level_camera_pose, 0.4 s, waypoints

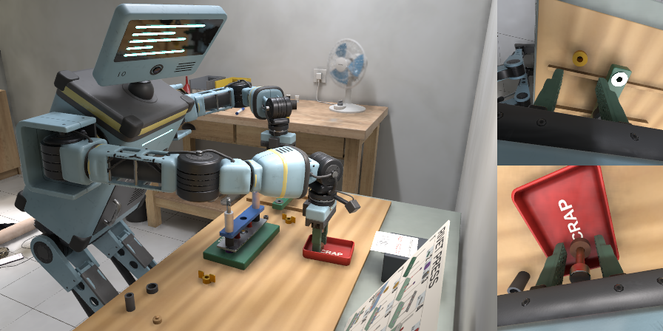R 181 554 947, 0 100 0, -45 0 -89, 40. L 99 488 1360, 1 100 0, 89 -1 -45, 46. Base. Camera 1390, 0 33 94, 100 1 0
R545638487500600500455500411040 L525622590501600500589499455046 B500500500

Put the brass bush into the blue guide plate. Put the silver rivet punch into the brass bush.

R545628487500600500455500411040 L525636592501600500589499455046
